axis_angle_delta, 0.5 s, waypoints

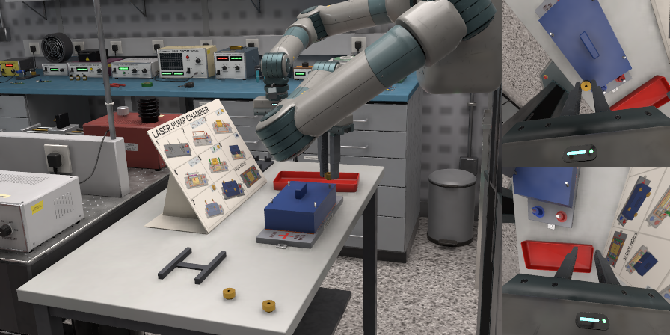R 506 -179 120, -1 0 -100, 99 -16 -1, 42. L 354 -4 115, 0 0 -100, 78 -62 0, 25. Base. Camera 282 1595 633, 17 -94 -29, -99 -16 -5

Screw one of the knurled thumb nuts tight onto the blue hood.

right position: 0.0 0.0 0.0; rotation: -0.92 -0.38 0.01 0.1
left position: 0.0 -0.1 -1.5; rotation: -0.22 0.75 0.62 0.3; gripper: 1.6
base: 0.0 0.0 0.0
